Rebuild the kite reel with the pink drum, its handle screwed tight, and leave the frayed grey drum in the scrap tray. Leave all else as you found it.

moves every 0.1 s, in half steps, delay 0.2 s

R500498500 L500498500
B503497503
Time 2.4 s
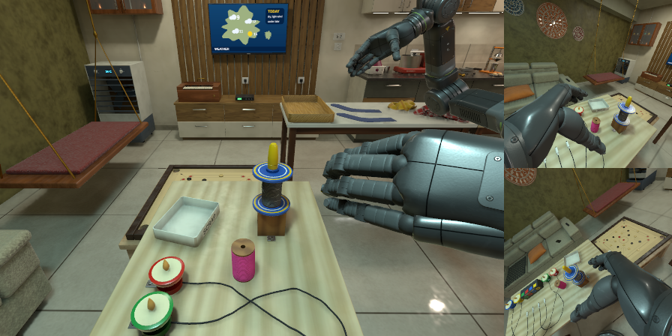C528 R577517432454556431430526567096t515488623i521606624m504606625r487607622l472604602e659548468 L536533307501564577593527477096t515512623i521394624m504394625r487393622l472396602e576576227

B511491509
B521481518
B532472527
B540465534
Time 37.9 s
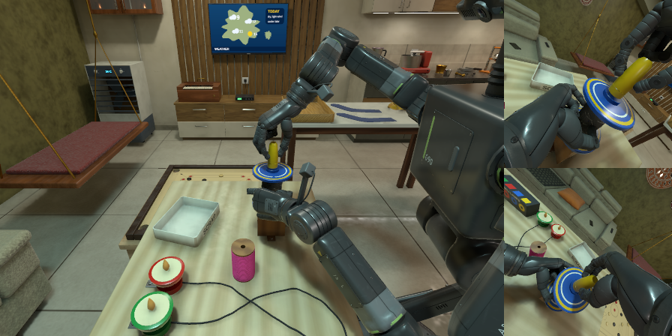C528 R513570406500600500405500469019t516530624i524565625m506564624r490542557l478541552e571515486 L513598404516537591599500483028t516483608i516425607m506455562r490457556l478458551e574616300

R501498498498452499500t500501500i500499500m500499500r500499500l500499500
R503500499500496500500t500499500i500501500m500501500r500499501l500499501
R503500497500544500500t500499500i500502500m500502500e503464484
R503500499500576500500t500499500i500502500m500503500
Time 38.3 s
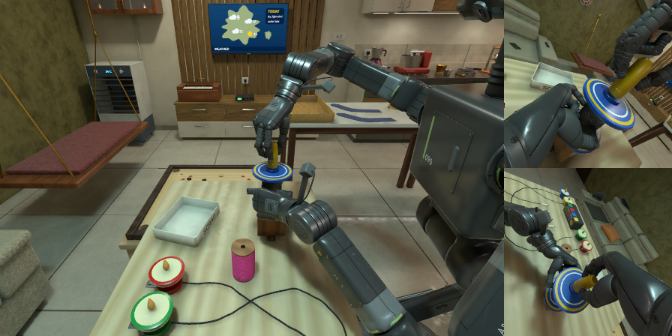C528 R513570406500600500428500430021t516528625i524565626m506564625r490542556l478542551e571522490 L513598404516537591599500483028t516483608i516425607m506455562r490457556l478458551e574616300

R503498499500594500500t500498500i500503500m500503500
R502496501502604501500t500496500i500504500m500504500
R501496498502612501500m500502500
R501496498502620501500m500501500r500500503l501498502e465444397
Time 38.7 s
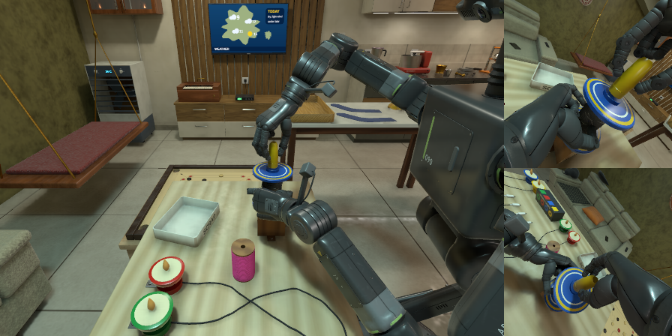C528 R513570406501600500403501474026t515526625i524568626m506568625r490541557l478541552e570511482 L513598404516537591599500483028t516483608i516425607m506455562r490457556l478458551e574617300

R500498500500622500500m500501500r500499503l501499503
R502496501502626501500
R504498502502624501500r500499506l500500502
R504496500502624501500e468498396
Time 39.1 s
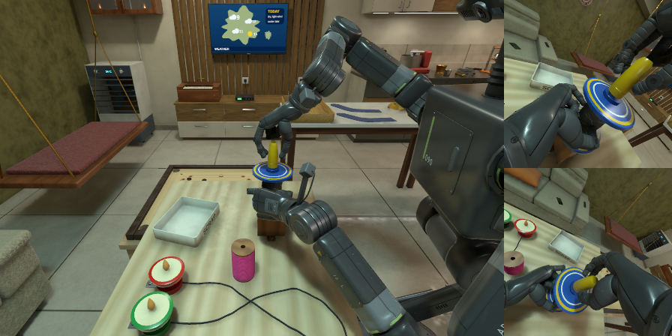C528 R513570406500600499414501551032t515523624i524571626m506570625r490541560l478540554e563503462 L513598404516537591599500483028t516483608i516425607m506455562r490457556l478458551e574617300

R504498500500624500500l500500502
R503498499501622498500e477514415
R502498501500622500500t500506500i499493500m500495501r500500501l501499503
R502496501500622500500t500511500i499489500m500490501
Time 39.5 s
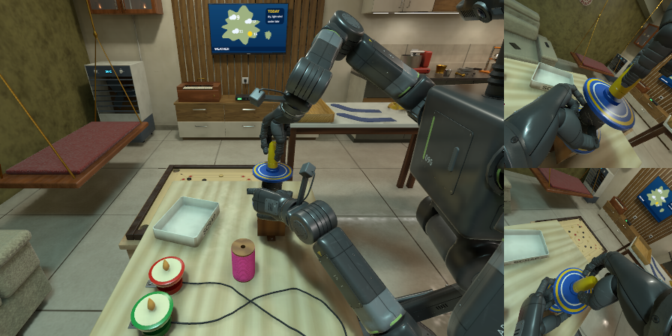C528 R513570405499600500471500596032t515523624i524571626m506571625r490540565l478540556e559503448 L513598404516537591599500483028t516483608i516425607m506455562r490457556l478458551e574617301

R504498502500598500500t500504499i499498499m500499499e484528468
R503498503500552500500t500508498i499496498m500498498r500501499l500500499
R504498502t502514495i499494497m500496497r500500497l500500497
Rt502515496i499492498m500494498
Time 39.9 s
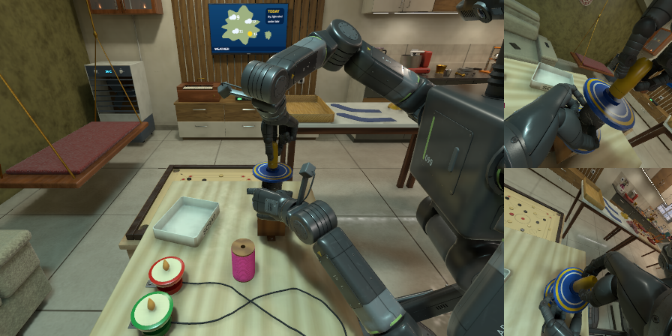C528 R513570405500600500551500586023t514528625i524566626m506566625r490540566l479539559e554509436 L513598404516537591599500483028t516483608i516425607m506455562r490457556l478458551e574617300

Rt503514496i499492498r500500497l501501497
R501498503500492500500r500500497
R501498503500454500500l501501498e505494518
R503498503498410499500r500500497l500500498
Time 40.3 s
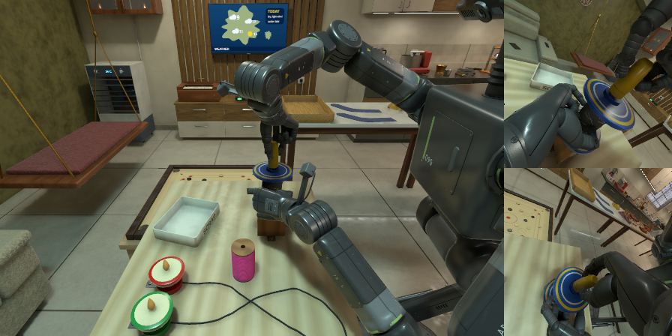C528 R513570405500600500553500585020t514530624i524565625m506565624r491540563l479539556e554509436 L513598404516537591599500483028t516483608i516425607m506455562r490457556l478458551e574617300

R503498503500384500500e524464548
R503498503500380500500r499500497l500500498
R502500501500378500500
R502500501498378499500
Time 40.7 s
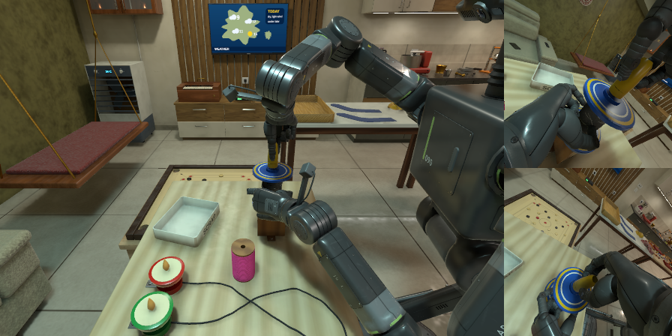C528 R513570405500600500506500600020t516530624i524565625m506564624r491540559l479540553e556505441 L513598404516537591599500483028t516483608i516425607m506455562r490457556l478458551e574617301

R501500503500378500500r500501499l500501499
R501500503500378500500
R502500501500378500500
R502500501498378499500t501514496r500502499l500501499
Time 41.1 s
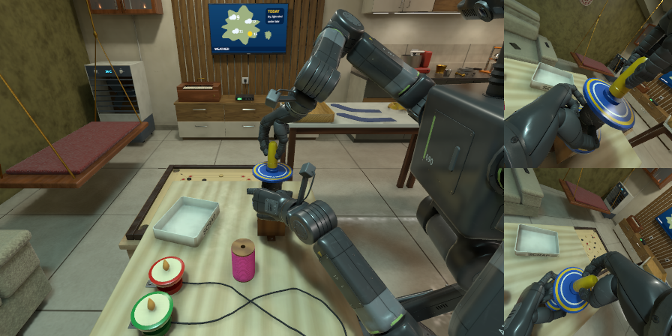C528 R513570405500600500431500572020t516530624i524565625m506564624r490540558l479540552e562502457 L513598404516537591599500483028t516483608i516425607m506455562r490457556l478458551e574616300

R502500501498380499500
R502500501498386499500
R500500500500394500500
R501500498499400502500
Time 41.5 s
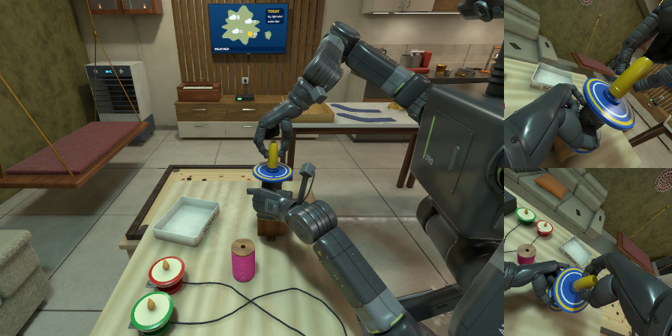C528 R513570406501600500400501498020t516530624i524565625m506564624r490542556l478542551e568509479 L513598404516537591599500483028t516483608i516425607m506455562r490457556l478458551e574616300

R501500498497416501500t501509498i499495499m500497499e506546531
R501500498498448499500t500502500i500499500m500499500
R503498499500492500500t500499500i500501500m500501500
R503500497501538498500t500499500i500502500m500502500
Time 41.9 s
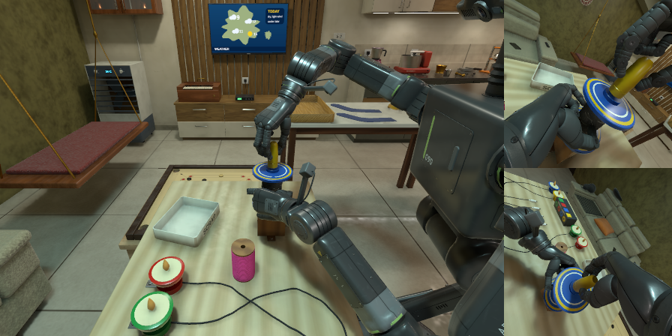C528 R513570406499600500426499432020t516529624i523565625m506564624r490542556l478542551e572521490 L513598404516537591599500483028t516483608i516425607m506455562r490457556l478458551e574616300

R503500499501572498500t500499500i500502500m500503500
R503498499500594500500t500498500i500503500m500503500
R503496499499606502500t500497500m500503500e482440437
R501496498500612500500t500498500m500501500
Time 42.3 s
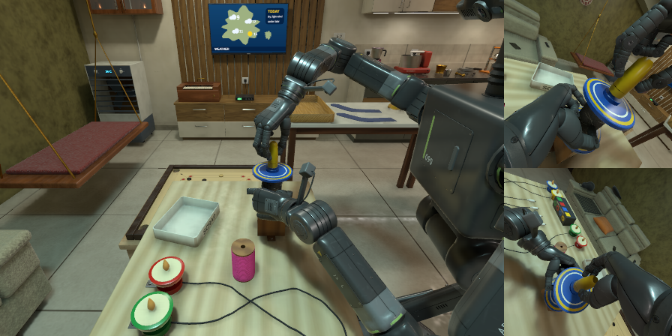C528 R513570406501600500414501449024t515527624i524567625m506567624r490542556l478542551e571517488 L513598404516537591599500483028t516483608i516425607m506455562r490457556l478458551e574616300

R500496500502618501500t500498500i500501500m500501501r500500503l500498504e466444399
R500496500502622501500t500498500i500501500m500501501r500499504l500499503
R502498501502622501500i500501500r500498507l501498505 Lt501487496i501512497
R504498502501624498500m500501500e465484388
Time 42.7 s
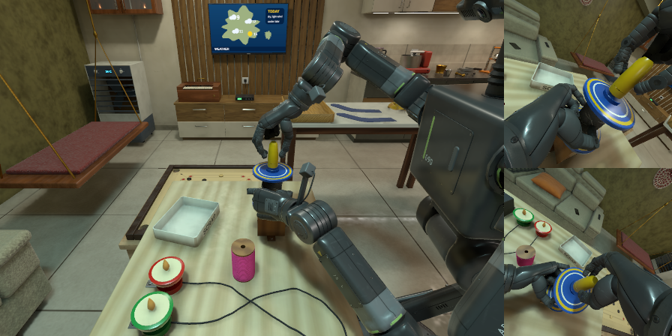C528 R513570406500600500405500531030t515525624i524570625m506569625r490542558l478541553e565504468 L513598404516537591599500483028t516483608i516425607m506455562r490457556l478458551e574617300

R504498502501624498500r500499505l500500502
R503496499500624500500r500500502l500500502
R504498500501624498500r500500502l500499502e473516413
R502498501501622498500t500505500i500495500m500496500l501499503e479518425
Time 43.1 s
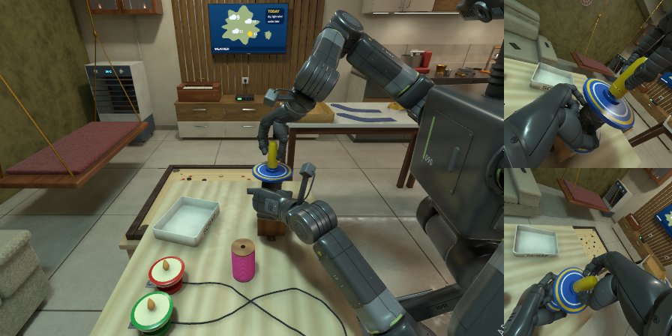C528 R513569406500600500459500591032t515523624i524570625m506570625r490540565l478540556e559503448 L513598404516537591599500483028t516482608i516424608m506455562r490457556l478458551e574617300

R502498501500622500500t500511500i500490500m500490500
R502498501502600501500t500503500i500499500m500499500
R504498502500556500500t500507498i499497499m500498499r500500498l500501499
R503500503500496500500t502513496i499495498m500496498r500500497l500500497
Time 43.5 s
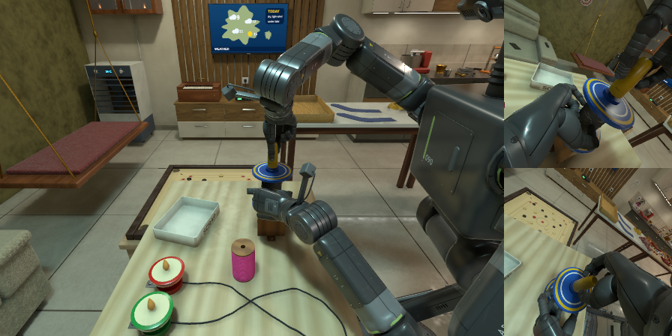C528 R513569405500600500540500592021t515528625i524565626m506565625r490540566l479539559e554508436 L513598403516537591599500483028t516482607i516424608m506455562r490457556l478458551e574616300

R503498503499438502500t502514496i499492498m500494498
R503498503499398502500t502514496i499492498m500494498r500500497l501500497e524460529
R503498503500382500500i499492498r500500497
R503498503500378500500i499492498l501501498
